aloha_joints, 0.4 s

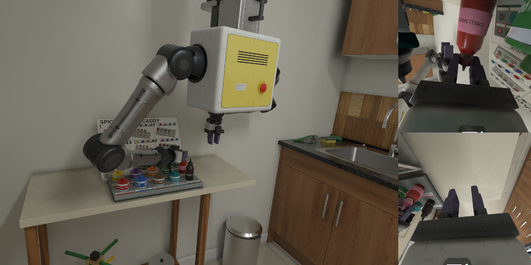R joints 47 52 -88 134 49 -85 92, 291 -194 163, 0 0 -100, -17 -99 0, 28. L joints 8 40 -69 111 -14 4 -144, 286 8 122, 34 -92 -17, 94 35 0, 25. Torso joints 547. Base. Camera -695 699 537, 76 -61 -24, -61 -79 8
[0.147, 0.690, -1.199, 1.938, -0.251, 0.068, -2.516, 0.27, 0.816, 0.914, -1.529, 2.332, 0.851, -1.486, 1.611, 0.30, 0.547, 0.000, 0.000, 0.000]

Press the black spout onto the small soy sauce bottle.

[0.140, 0.689, -1.196, 1.935, -0.254, 0.072, -2.518, 0.16, 0.816, 0.914, -1.529, 2.333, 0.851, -1.486, 1.611, 0.30, 0.547, 0.000, 0.000, 0.000]
